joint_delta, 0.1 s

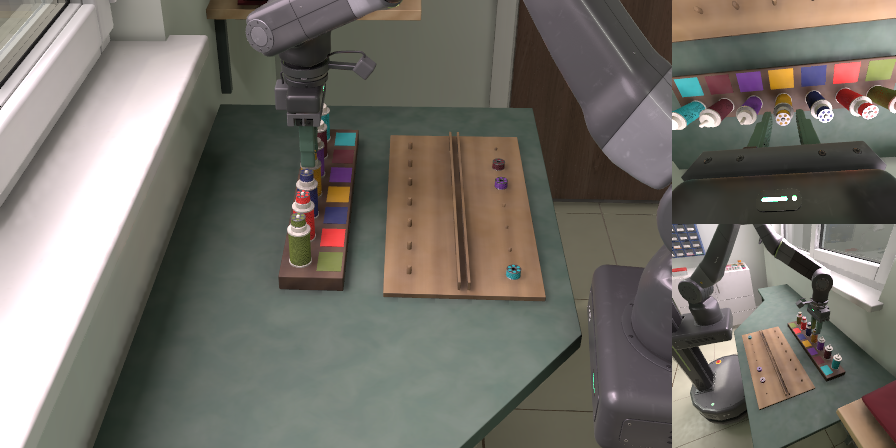R joints 23 53 67 0 59 -30, 587 -301 101, 0 0 -100, -11 99 0, 34. Torso joints 414. Camera 308 893 813, 16 -81 -57, -98 -18 -2

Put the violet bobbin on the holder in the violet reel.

R502489498500514498500
